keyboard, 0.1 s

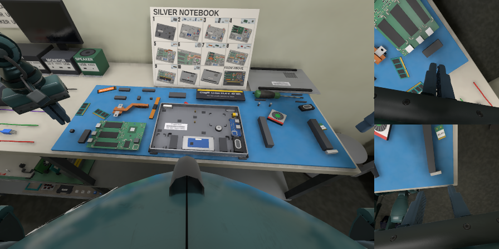R 455 291 227, 1 100 0, 100 -1 7, 41. L -366 341 292, 0 100 0, -82 0 -57, 4. Base. Head 0 52. Camera 441, 0 78 62, 100 0 0

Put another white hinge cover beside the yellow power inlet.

R> f14 L> z3
